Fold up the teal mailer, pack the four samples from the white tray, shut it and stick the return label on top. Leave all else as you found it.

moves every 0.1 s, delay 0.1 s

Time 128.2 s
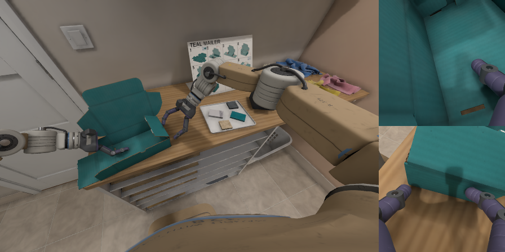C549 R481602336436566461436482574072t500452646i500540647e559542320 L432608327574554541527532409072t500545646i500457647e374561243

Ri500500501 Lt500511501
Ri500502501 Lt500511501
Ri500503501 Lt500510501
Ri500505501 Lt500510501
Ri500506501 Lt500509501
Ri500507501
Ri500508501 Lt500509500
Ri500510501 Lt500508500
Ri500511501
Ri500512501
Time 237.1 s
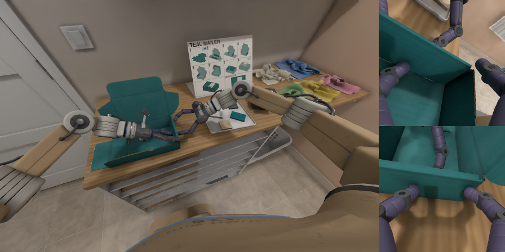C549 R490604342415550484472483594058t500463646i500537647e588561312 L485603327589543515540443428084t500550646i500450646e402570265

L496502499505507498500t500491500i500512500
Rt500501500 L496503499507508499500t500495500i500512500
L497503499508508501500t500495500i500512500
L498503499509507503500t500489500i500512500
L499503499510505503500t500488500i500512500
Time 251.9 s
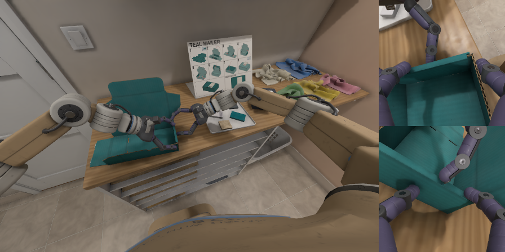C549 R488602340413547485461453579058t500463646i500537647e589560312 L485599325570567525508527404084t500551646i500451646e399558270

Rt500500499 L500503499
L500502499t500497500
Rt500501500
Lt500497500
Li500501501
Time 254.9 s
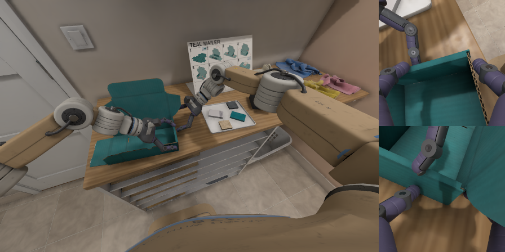C549 R486605346427561468448483584057t500463646i500536646e563546319 L486601325570567525508528404082t500548646i500450646e399559269

R501498493
hold
L499506498t500498500
Ri500497500 L499507498498500501500
L498509498497501501500
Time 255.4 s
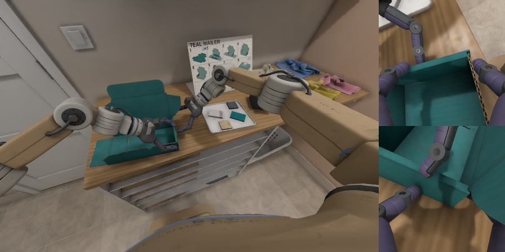C549 R486605344427561468448483584059t500463646i500539646e565546319 L486601325570566526508529404081t500548646i500450646e399559269

Ri500496500 Li500505501
Li500506501
Ri500495500
hold
hold
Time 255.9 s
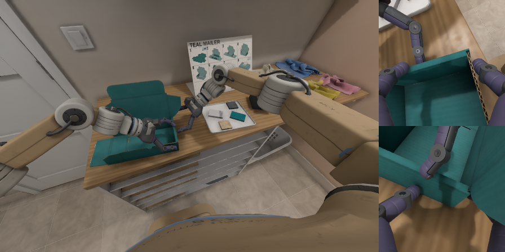C549 R486605344427561468448483584059t500463646i500538646e565546320 L486601325571566525506529405082t500548646i500449646e399559269

Ri500495500 L498504499t500499500i500505501
L498500499
Ri500494500 L498496499497499501500
L499494499t500499500i500504501
L499494499498498500500
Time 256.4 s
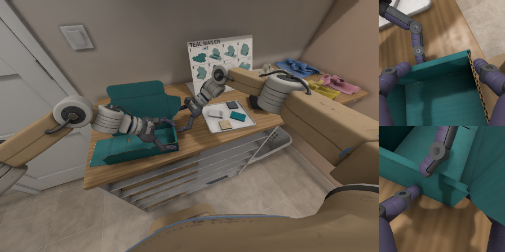C549 R486604344427561468448483584057t500463646i500537647e565546319 L485600325570567524507527404081t500549646i500452646e399558269

Ri500495500 L499496498499498499500i500501500
L499499498
L500502499
L500504499t500498500
Ri500496500 L500506499
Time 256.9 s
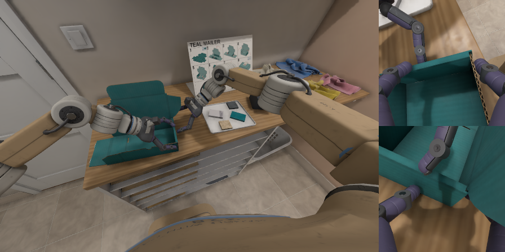C549 R486604344427561468448483584056t500463646i500536647e565546319 L485600325570567525508527404081t500550646i500452646e399559269

L499507499499501501500
L499509499
Ri500496499 L499510500
L499511500498500501500
Ri500496499
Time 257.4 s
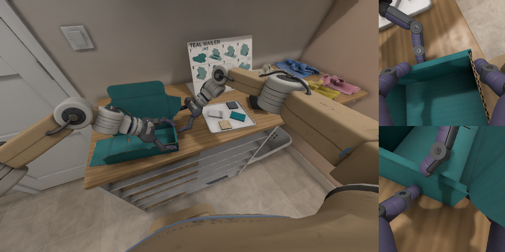C549 R486605344427561468448482584057t500463646i500537647e565546320 L485601326571566525507529405082t500550646i500451645e399559269

R500499498 L499510499
hold
hold
R500499501 L499505498t500499500i500501502
R500499504 L499501497494499501500t500503500i500497502
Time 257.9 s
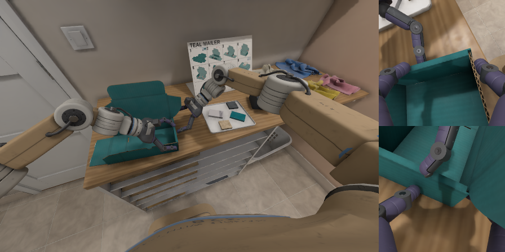C549 R486605345427561468448483584057t500463646i500536647e564546320 L485601325571566526507530405083t500549646i500450645e398560269

R502498507500502500500 L500496496494498500500t500508500i500493502
R505498507500506501500 L500492494495497500500t500509500i500493501
R509498504499510502500i500502500 L501488494496496500500i500494500
R514498499499512503500i500503500 L501485494497496499500
R516496492501511505500 L498481495497497499500i500499500
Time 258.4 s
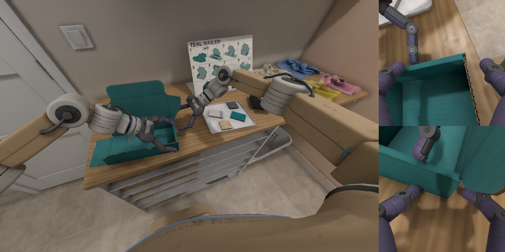C549 R489605347423559476459483590055t500463646i500534646e573551318 L485597323569567525512523403100t500558646i500442647e398558269

R515494486504509506500 L493479497496498499500
R512490480508504508500 L486479498494498499500
R508485478510499509500 L480482497493497499500
R505480477511495509500 L474486496493497499500
R503477480510494508500 L471490496494498499500
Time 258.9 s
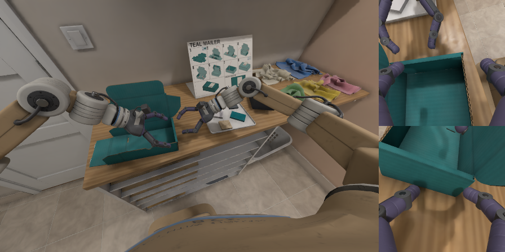C549 R495599339415551488467466588056t500463646i500536646e594562310 L477588322569569522518513402100t500559646i500442647e394552268

R501476485508494506500 L471493496495498499500
R500478490505494504500 L475495496496498499500
R500486495 L485498497
R500494497 L494499498
hold
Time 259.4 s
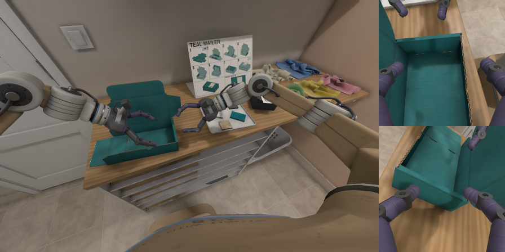C549 R495591335413547486463457582056t500463646i500536646e598560309 L467586321570569520520508402100t500559646i500442647e389550265

hold
R484498495493505494500t500494500i500507500 L489498496t500506500i500494500e492494495
R469497492486510487500t500488500i500512500 L478498493t500510500i500490500e484492488
R460496490483512482500 L470499492e481491485
R460497490484512482500i500507500 L471499491e484493486
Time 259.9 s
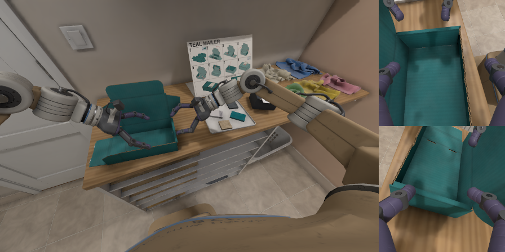C549 R485590333419557486468476592075t500453646i500545646e587558314 L460586319570569520520508402118t500568646i500433647e383547261

R458503489485511483500 L473499491500501500500e486495486
R456509488487510485500 L473498492
R456519488493506488500 L473499493500501499500
R459527489498503492500 L472498493
R466530491501501495500 L473499494500501500500e491492489
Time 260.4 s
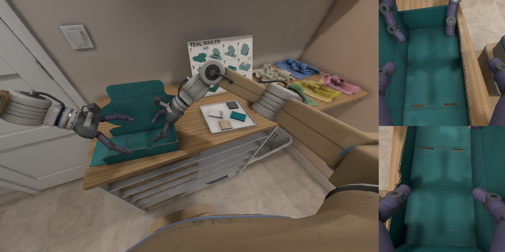C549 R463598328433572484478501597080t500451646i500548646e559553317 L446586316571568519519508402121t500569646i500432647e376546253

R473530492 L473498495e491487490
R484527495502501499500 L473498495500501500500e492488491
R493524497 L474498496e495492494
R498520499501500500500 L474498504498499500500e500487501
R500515499 L477497513497498499500e506483511
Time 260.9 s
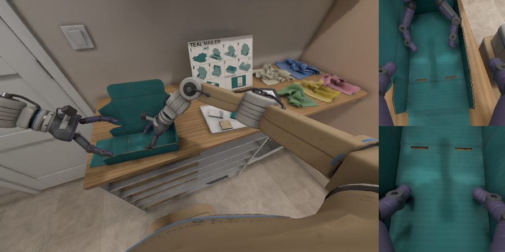C549 R454612326435574485478500598080t500452646i500548646e550557314 L431586315571568518519507402120t500569646i500432647e372540249

R502510499 L484499521497497499500e511483520
Ri500501501 L490503521497496500500e513488518
Rt500500501 L491509499498491501500e493505489
L489515475498486500500i500498499e476521460
Rt500501501i500502501 L486519467497484500500e476524451
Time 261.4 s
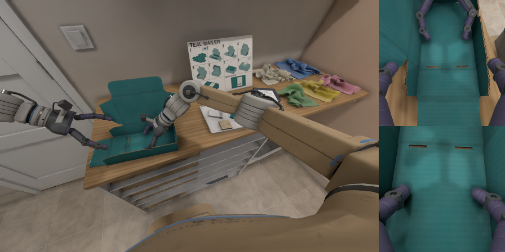C549 R454612327434573485478500598080t500450646i500546646e549557314 L423589318569568524531502405119t500569646i500433647e370539246

Ri500503501 L486521472496483499500
Rt500501501 L487524481494484499500
L488526486493485498500
L492526493495490499500
L495524499497494499500
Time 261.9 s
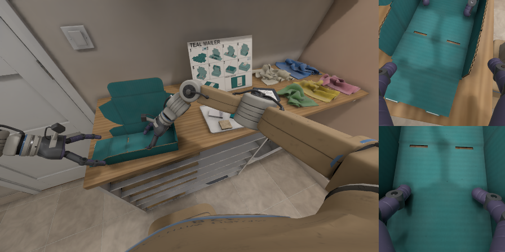C549 R454612327434574485478500598080t500451646i500547646e549557315 L416602309562570534554492416120t500569646i500432647e365547231

Ri500503501 L497519508499497500500
L498513516499498500500
L498506523500497500500
L499501527500496500500
Rt500501500 L502499529501494501500
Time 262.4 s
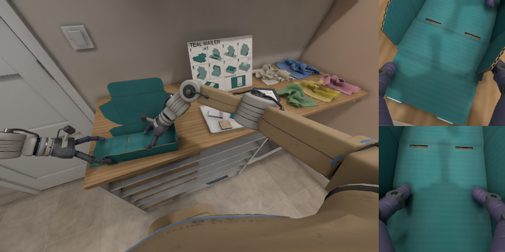C549 R454612327434574485478500598080t500451646i500547646e549557315 L415609318561570536559490420121t500570646i500432647e368550238

Ri500504502 L506499528501493501500
L508499519500501501500t500498500
L508499510500511501500
L508499505500516500500t500497500
Ri500505501 L508499504500517500500
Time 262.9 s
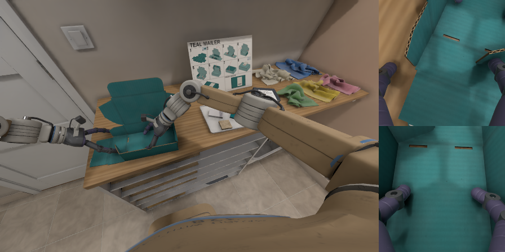C549 R454612327434574486479499598079t500451646i500546647e549557315 L418609327565570529549491413119t500568646i500432647e374549251

L508499505500517500500
Ri500506500 L507499505500516500500e531481538
L505498504500510501500t500500501e522484526
Rt500502500i500507500 L502497501
L500498499500501501500t500500501
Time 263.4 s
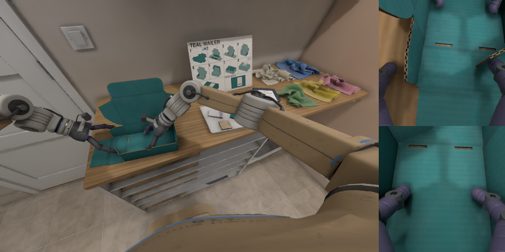C549 R454612327434573486478499598080t500451646i500547647e549558314 L421609328569570517532491406119t500568646i500432647e385542264

Rt500502501
Rt500502501
Ri500507501
hold
L502499499t500500499
Ri500507500 L503499500
hold
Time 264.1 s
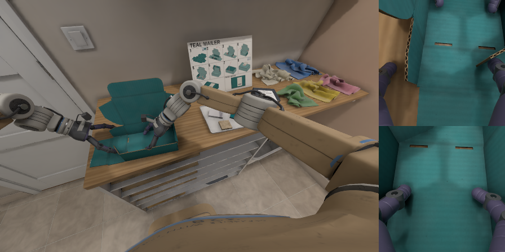C549 R454612327434573486478500598080t500452646i500547647e549558314 L421609329569571516531491405120t500568646i500432647e385542265

hold
hold
Ri500508500 L502499495501501500500t500488500i500512500
L504499492502502500500
L505499491502502500500t500489500i500511500
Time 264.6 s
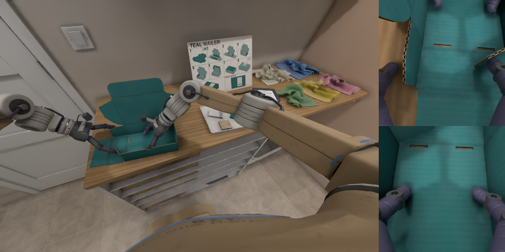C549 R454612327434573485478500598080t500452646i500548646e549558314 L421609327569571516530492405103t500560646i500441647e383543263

L505498492503503501500t500494500
Rt500501500 L505498492503503501500t500500501i500505500
L505498491502503501500t500491502i500524500
L506498491502503500500t500475500i500545493
Ri500508501 L506498491502503500500t500467497i500552487
